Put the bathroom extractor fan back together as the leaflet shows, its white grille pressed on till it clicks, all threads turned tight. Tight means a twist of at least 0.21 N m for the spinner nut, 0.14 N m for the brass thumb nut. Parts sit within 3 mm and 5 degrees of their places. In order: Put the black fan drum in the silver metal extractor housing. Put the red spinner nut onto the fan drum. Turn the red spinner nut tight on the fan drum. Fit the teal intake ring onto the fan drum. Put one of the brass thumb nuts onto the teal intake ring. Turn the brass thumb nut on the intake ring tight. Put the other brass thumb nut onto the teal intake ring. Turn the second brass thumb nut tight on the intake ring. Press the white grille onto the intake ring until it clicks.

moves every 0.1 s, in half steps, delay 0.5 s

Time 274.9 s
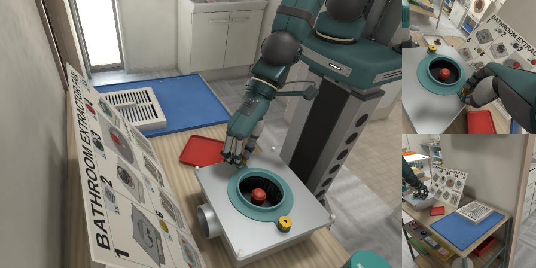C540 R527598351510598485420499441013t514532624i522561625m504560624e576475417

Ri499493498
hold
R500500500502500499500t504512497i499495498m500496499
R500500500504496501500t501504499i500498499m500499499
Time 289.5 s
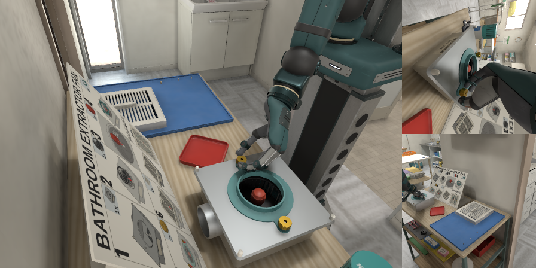C540 R528597350434574495514505401022t515528624i521565625m504565625e579475414

R491498499489548451500t501514496i500494498m500499499
R487498498482568436500i500492498
R487498498475582435500
R486500503470588436500t503512497i499491497m500497499
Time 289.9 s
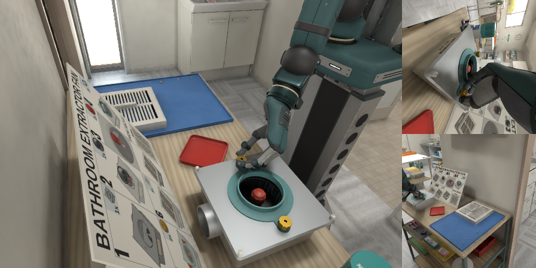C540 R528597350437578497511504401017t515529625i521561626m504560625e579475414

R487500506461592444500
R490502508454592448500
R493502511449590452500
R494504513444588454500
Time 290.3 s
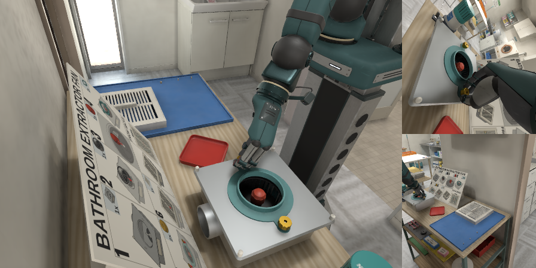C540 R528598350474596506469498405014t514532624i521562625m504561625e578475416

R496504514441582459500
R500504513445568464500
R501504508467540478500t502508498i500495499m501499500
R499502504489514491500t503510497i500495498
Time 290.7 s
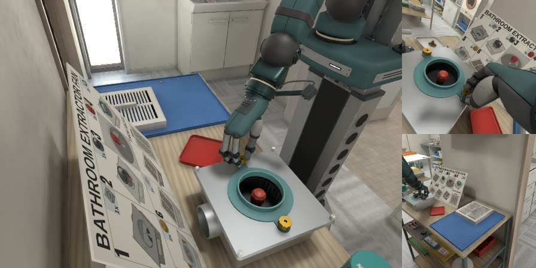C540 R527598351513597479415500448013t514532624i521561625m504560624e576475417

R501500502t503512496i499494498m500497499
Rt503514496i499493498m500496499
Rt502511497i499495498m500497499
R502500499503496501500t501503500i500498500m500499500
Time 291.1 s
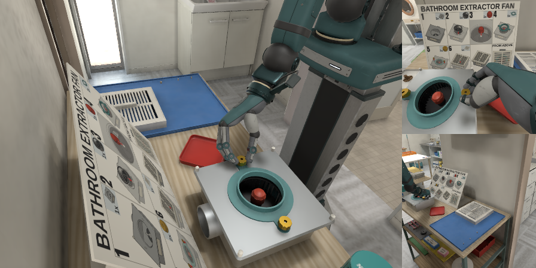C540 R527598351514574435401516497015t515531624i521561625m504562624e573476417

R501500497508492504500t500499500i501501500m500501500
R501498496521478512500t500497500i501503500m500504500
R500498494535460522500t500496500i500504500m500505500
R501496489547438532500
R504496486554422540500i500502500
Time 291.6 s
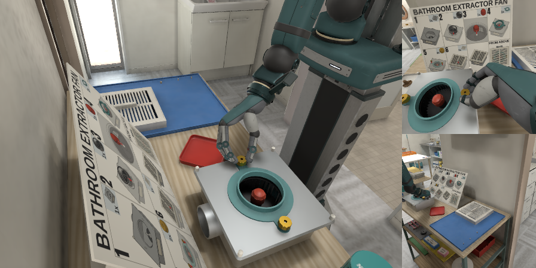C540 R527598352514573433402518499016t515530624i521561625m504562625e573477417

R506496487554414545500i500502500
R507496489549410549500m500501501
R509498490544408553500
R513500494539408556500
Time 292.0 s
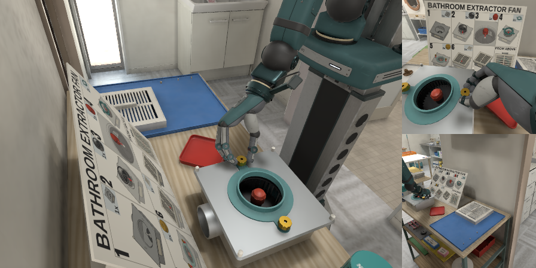C540 R527598351517583447402510484022t515527625i522564625m504565624e574476418

R514500497530412564500
R515502499524416568500
R511502502517430566500
R510504503511448556500
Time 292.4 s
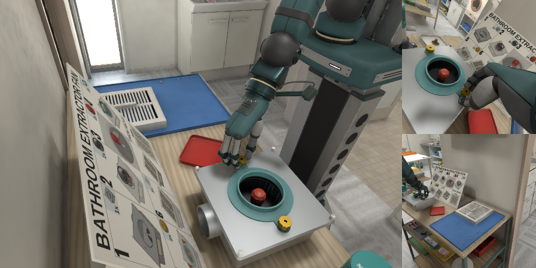C540 R527598351503600493429497429026t515526625i521567625m504567625e576475417

R505502502505472532500
R503502501502490512500
hold
Rt500501500
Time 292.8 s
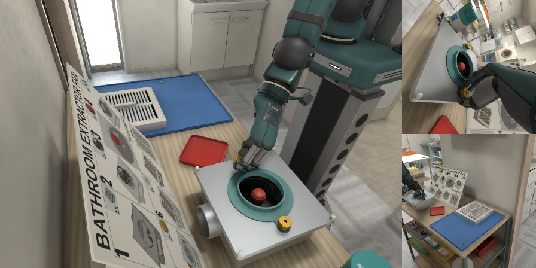C540 R528598350456590504490500401026t515526625i521567625m504567625e579475415

Rt500507500i500495500m500495500
hold
R500500500499502498500t500506500i500495500m500495500
R500498500499504496500t500501499i500495500m500495500
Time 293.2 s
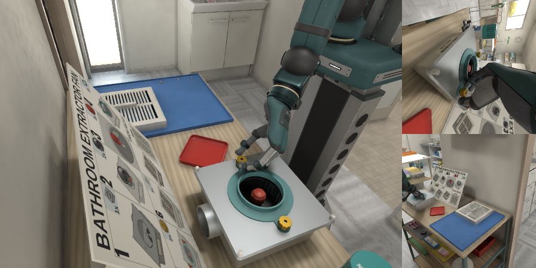C540 R528597350433574495515506401026t515526625i521567625m504567625e579475414

R497498499499506492500t501506498i500497499m500499499
R495498498498516482500t501511497i499495498m500499499
R493498498495528468500t502516495i499493497m500498498
R490498497489548451500
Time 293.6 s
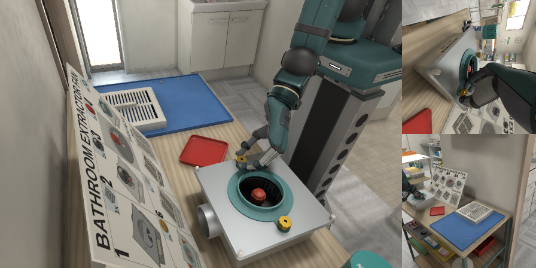C540 R528597350433574495515506401019t515530625i521564625m504564626e579475414

R489498498482570436500t502514496i500492497
R487498498475582433500
R486500503470588436500
R487500506461592444500i499493498
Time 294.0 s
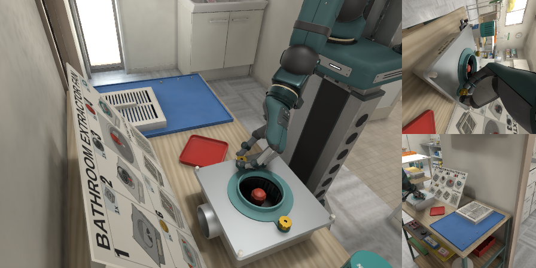C540 R528597350439579498508504400015t515530625i521562625m504561625e579475414

R490502508454592448500
R491502511449590452500
R494504513444588454500
R498506513441580459500
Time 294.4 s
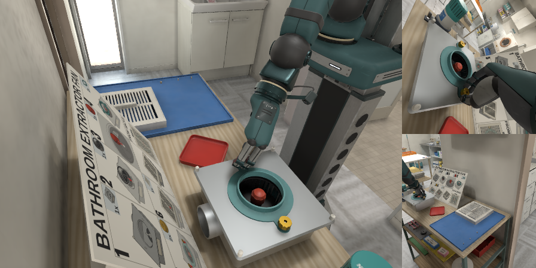C540 R528598350480598506461497408013t513532624i522561625m504561624e577475416

R498506513445568464500
R499504509467540478500t504511497
R499500504489514491500t504514496
Rm500495499
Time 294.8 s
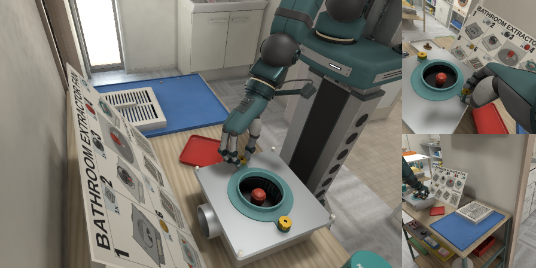C540 R527598351515595473411501455013t514533624i521562625m504561624e575475418

hold
Rt503511497i500495498m500496499
R500500500503496501500t501504499i500498499m500499499
R501500497508492504500t500499500i500501500m500501500
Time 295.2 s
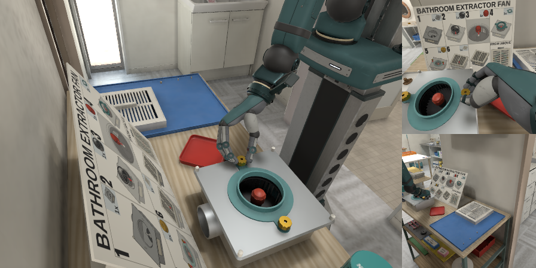C540 R527598351514573433401517498015t514531624i521561625m504562624e573477417

R501498496521478512500t500497500i500503500m500504500
R500496494534460520500t500496499i500505500m500506500
R501496489547438532500t500497500m500504500
R502496487554420540500t500497500
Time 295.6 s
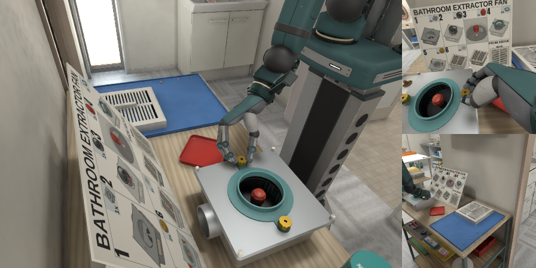C540 R527598352513573433402517499015t514531625i521561625m505562625e573477417

R504496486554412545500t501499500m500500501
R507498489551410548500
R512498492544408553500t501500500m500500501
R513500494537410557500
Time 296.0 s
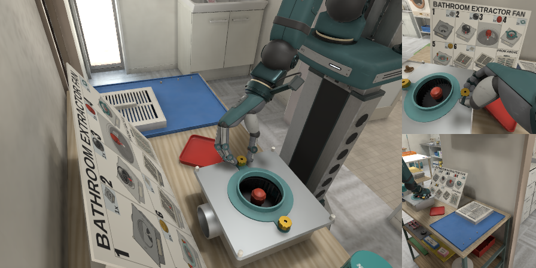C540 R527598351517586452403508479023t514527624i521565625m504566624e574476418

R514500497530412564500m500501500
R515502499525416567500
R513502502517430566500
R510504503511448556500
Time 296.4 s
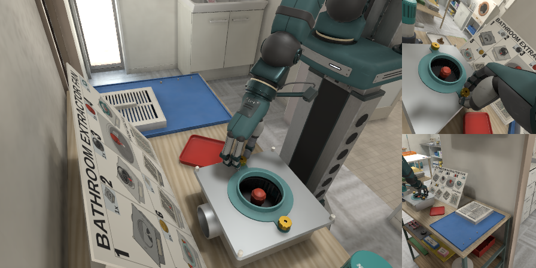C540 R527598351499600498436497423026t514526624i521567625m504567625e576475417

R505502502505472532500
R503502501502490512500
hold
Ri500501501
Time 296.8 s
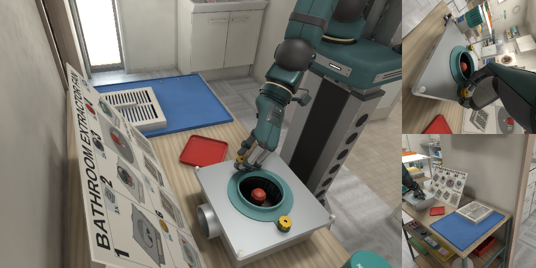C540 R528598350450587503497501400026t515526624i521567625m504568625e579475415

Rt500505500i500496501m500495500
R500500500499502498500
Rt500505500i500494500m500495500
R498500501499504496500t501500500i500494500m500495500
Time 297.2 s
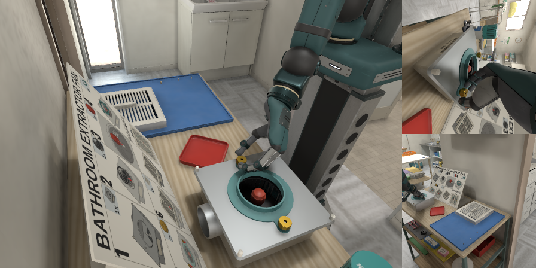C540 R528597350433574494515506401026t515526624i521567625m504568625e579475414

R497498499499506492500t501502499i500497499m500499500
R496498499498516482500t501507498i499495498m500499499
R493498498495528468500t501512497i499492497m500499499
R491498499489548451500t501513497i499491497m500498499
R487498498482568436500t502513497m500498499
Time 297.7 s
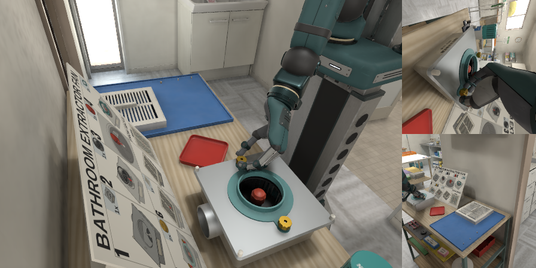C540 R529598350434575495514506401018t515529625i521563626m504563625e579475414

R485498499475582435500t502508498i500493498
R486498503470588436500t503508498
R489500506461592444500t504510497i500492497
R493502509454592448500t504511497i499491497
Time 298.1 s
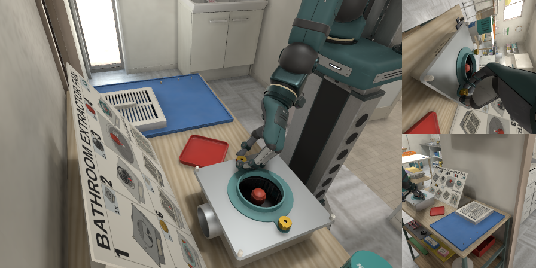C540 R528598350445583501502502400015t515530624i521562626m504561625e579475415

R493502511449590452500t504512497
R496504512444588456500
R498504513441580459500
R500504513445568464500m500498500
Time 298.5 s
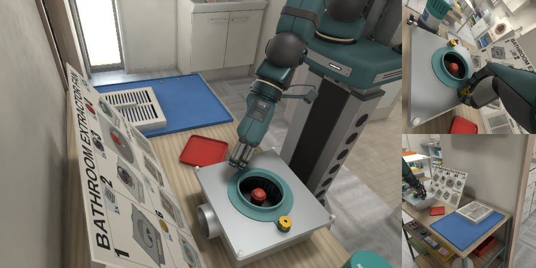C540 R527598350492600502445498416014t513531624i521561626m504560624e577475416

R501504508465540478500
R499502504487514492500
hold
hold
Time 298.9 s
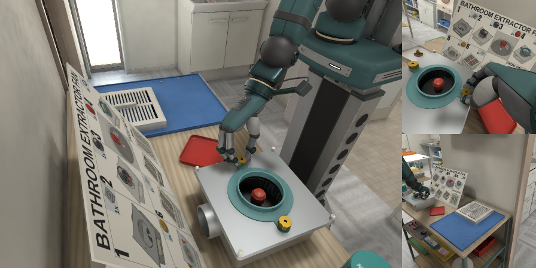C540 R527598351517590460405505470014t513532624i521561625m504560624e575475418

R502500499504496501500t503510497i500495498
R502500499510490503500t501504499i500498499m500499499
R501498497521478512500t500499500i500501500m500501500
R502498493532460520500t500497500i500503500m500504500
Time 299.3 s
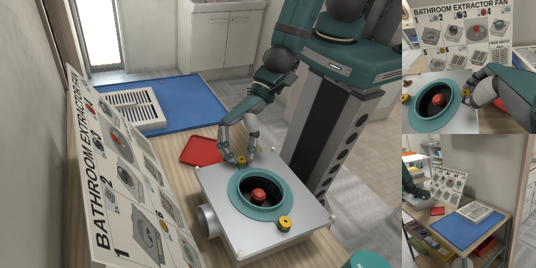C540 R527598351513572432402518499015t514530624i521560625m504562624e573477417

R502496489547438532500t499495500i500505500m500506501
R502496487554420540500m500504500
R504496488554412545500t500498500i500503500
R507496489549410549500t501500500m500501500
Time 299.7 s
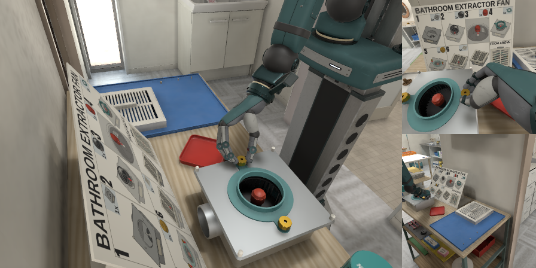C540 R527598351514575435401516497016t514530624i521560625m505561624e573476417

R509498490544408553500t501501500i500501500m500501501
R513500494539410556500t501501500
R514500497530412564500
R516502499524416568500
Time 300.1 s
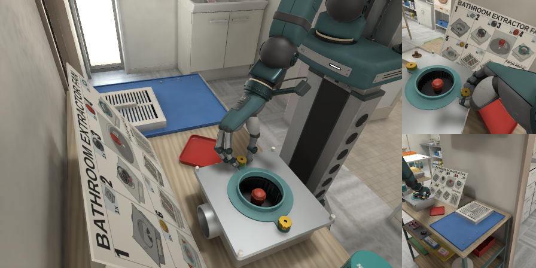C540 R527598351515594471410501457025t514525625i521565625m505566625e575475418

R513502502517430566500
R510504503511448556500
R505502502505472532500
R503500501502490512500
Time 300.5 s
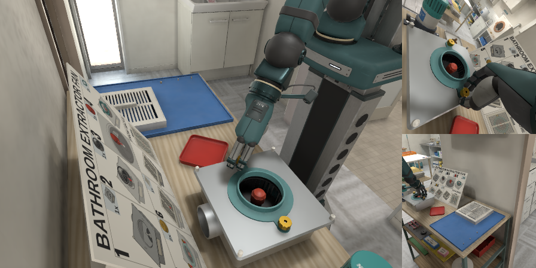C540 R527598350482598506458498409026t514526625i521567625m504567625e577475416

Ri500501500
hold
Rt500506500i500496500m500495500
R500500500499502498500
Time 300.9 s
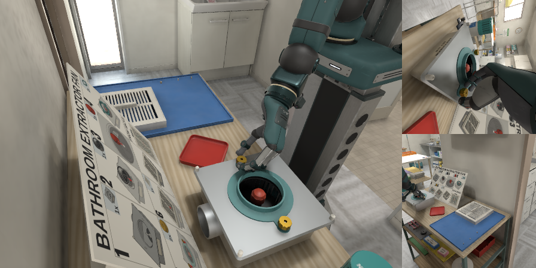C540 R528597350437578497510504401026t515526625i521567625m504567625e579475414

Rt500506500i500496500m500495500
R498500501501504496500t501500500i500496500m500495500
R497500499499506492500i500496500
R497500499498516482500t501504499i500499500m500500499
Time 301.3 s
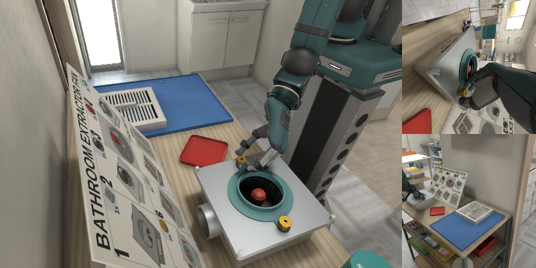C540 R528597350433574494515506401026t515526625i521567625m504567625e579475414

R495498498495528468500t500511498i499497499m500500499
R491498499489548451500t501515496i499495498m500498499
R487498498483568438500t501511497i500496498
R485498499475582435500t502510497i500495498
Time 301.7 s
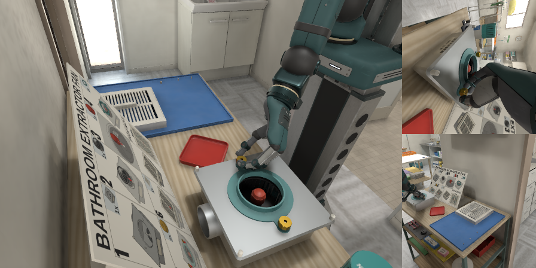C540 R528597350435576496512505401017t515529625i521563625m505560626e579475414

R485500501470590436500t502511497i500493498m500496498
R487502506461592444500t503513496i499493498m500496498
R491502510454592448500
R493502511449590452500
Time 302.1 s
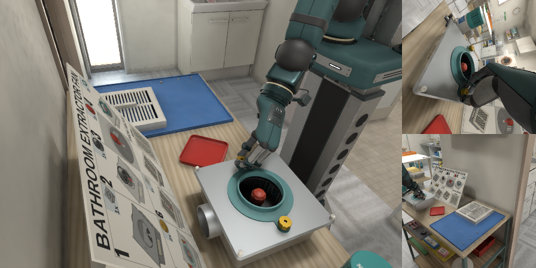C540 R528598350461592505484499401014t514532624i521562625m504561625e579475415

R496504512444588456500
R498506513441582459500
R500506513445568464500
R501504508465540478500t502512496i500494498m500498500
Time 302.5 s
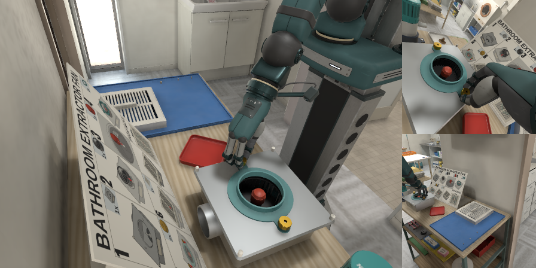C540 R527598351507599490425498434013t514532624i521562625m504560624e576475417

R501504502489514491500t502514496i500493498
Rm500496500
R501502497500500500500t503514496i499494498
Rm500497500
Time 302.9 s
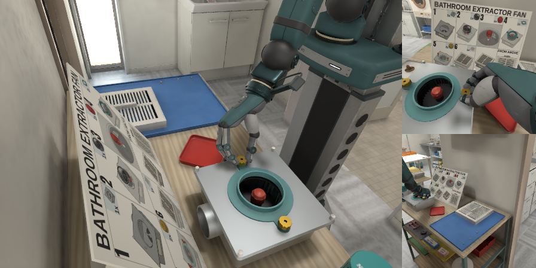C540 R527598351516580442401512490014t514532624i521562625m504560624e574476418

hold
Rt502511497i500496499
R501502496503496501500t501504499i500499500m500499500
R501502496508490506500t500499500i500501500m500501500
R502502493521476512500t500497500i500503500m500504500
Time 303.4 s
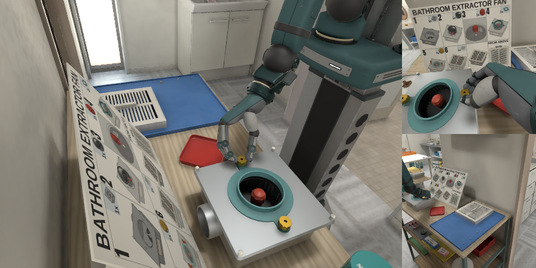C540 R527597352513572432402518500015t514531625i521561625m504560624e573476417

R501500491534460520500t500496500i500505500m500506501
R502496487547438532500m500505501
R504496486554422540500i500501500
R504496488554414545500i500501500m500502500
R507496489551410548500t501500500
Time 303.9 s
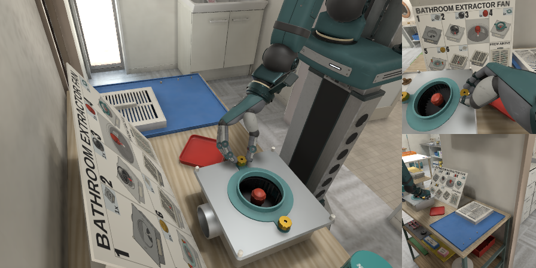C540 R527598352515576437401515495017t514529625i521562625m504560624e573476417

R511498490544408553500m500501500
R513500494537408557500
R514502497530412564500i500501501m500501501
R515502499524416568500
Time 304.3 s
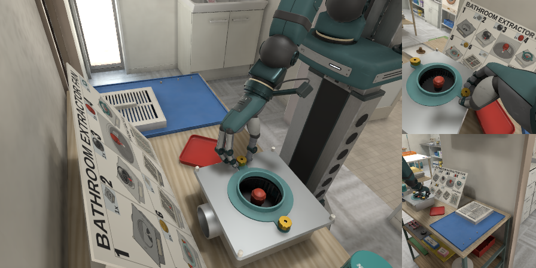C540 R527598351513596477413500451025t514526625i521566625m504566625e575475418

R513502502517430566500i500501500m500501500
R510502503511448556500
R505502502505470534500
hold
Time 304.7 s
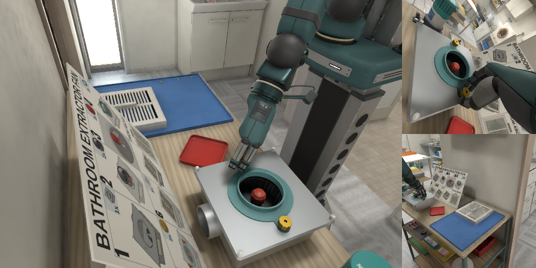C540 R527598350476597506466498406026t515525625i521567625m504567625e577475416

hold
hold
Rt500506500i500496500m500495500
R500500500501502497500
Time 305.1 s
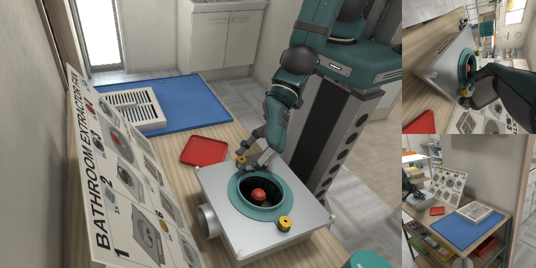C540 R528597350435576495513505401027t515525625i521568625m504568625e579475414

R498500501501504496500t500506500i500495500m500495500
R498500501499506492500t500501499i500495500m500495500
R497500499498516482500t500502499i500499500m500498500
R495498498495528468500t501507498i500497499
R491498499489550451500t502512497i500495498m500499499
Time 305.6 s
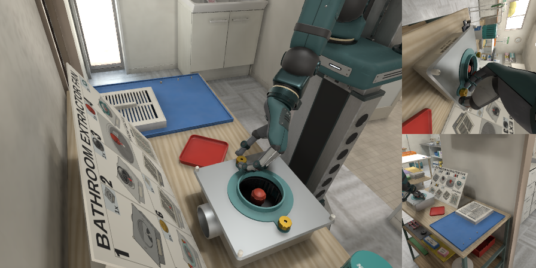C540 R528598350434575495514506401022t515528625i521565625m504565625e579476414

R487498498482570436500t502515496i500493497m500498498
R487498498475582435500m500497498
R488498502468588439500t504513497i499492498
R489500506461590444500
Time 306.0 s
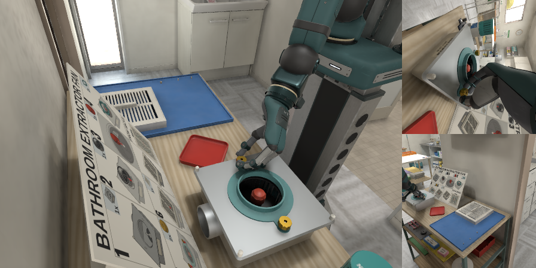C540 R528598350442581499505503400017t514530624i521563626m504561625e579475414

R490502508454592448500
R493504511449590452500
R496504512444588456500
R498504511441582459500
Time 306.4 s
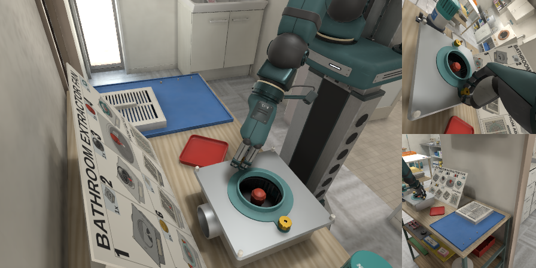C540 R528598350487599504453497412013t512532624i522562625m504560624e577475416

R498504511443570465500
R500504506465540478500
R500502500487514494500t505514496m500499501
R499502498497502499500
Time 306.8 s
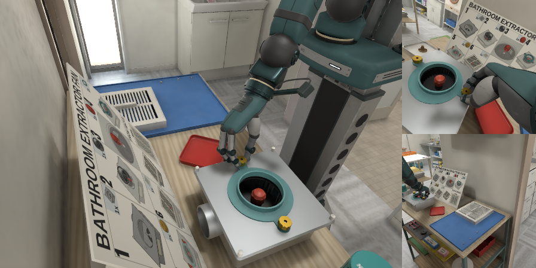C540 R527598351517593467407503463013t513533624i521563626m504560624e575475418

hold
R501502497t505511497i500495498
R501502497503496503500t502504499i500498499m500499500
R501502496508490506500t500499500i500501500m500501500
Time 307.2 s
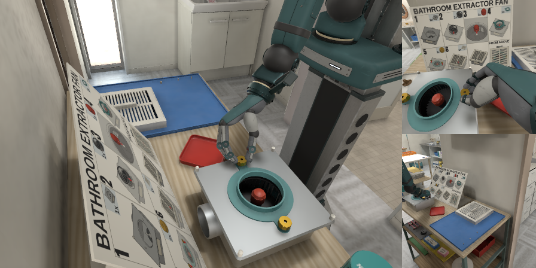C540 R527598352514573433402518500014t513531625i521561625m504560623e573476417

R501500491521476512500t500497500i500503500m500504500
R501498491532460520500t500496499i500506500m500507500
R502496489545440533500t501495499m500508501
R502496487554422540500t501497500m500503502
R504496486556412544500t501499500
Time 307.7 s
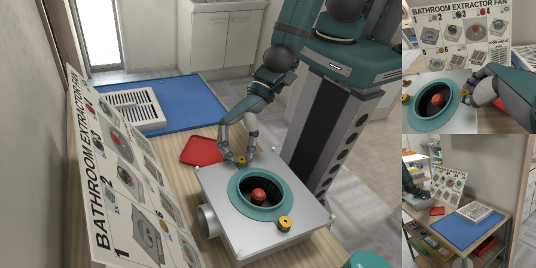C540 R527598352514573433402518499015t514531625i521561625m504560623e573476417

R507498489551410548500t501501500m500500501
R512498492544408553500
R513498494537408557500
R514500497530412564500
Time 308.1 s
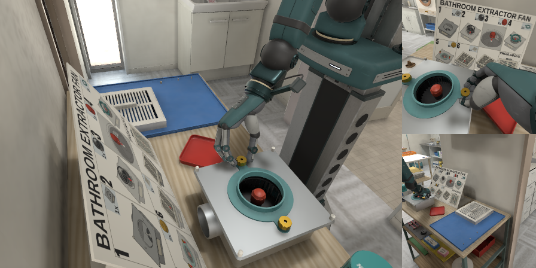C540 R527598351517589458404505472025t514526624i521567625m504566623e574475418

R515504501524416568500
R511502502517430566500
R510502503511448556500
R505502502505470534500
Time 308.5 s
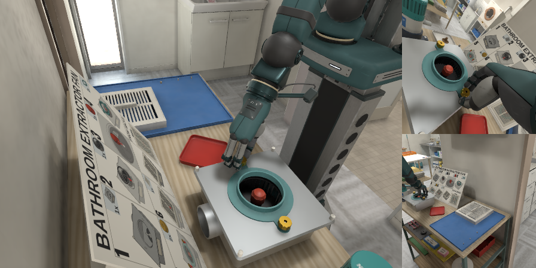C540 R527598350494600501443497418026t515526624i521568625m504567625e576475416

R503502501
hold
hold
hold
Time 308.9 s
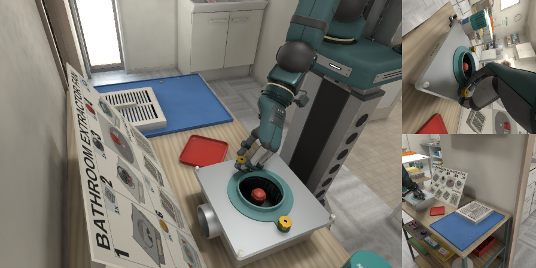C540 R528598350445583501502502400026t515526624i521568625m504567625e579475415

Rt500505500i500495500m500495500
R500500500501502497500t500509500i500491500
R497500499501504496500t500504500i500496500m500495500
R497500499499506492500t500498500i500501500m500495500
R497500499498516482500t500503499i500498499m500499499
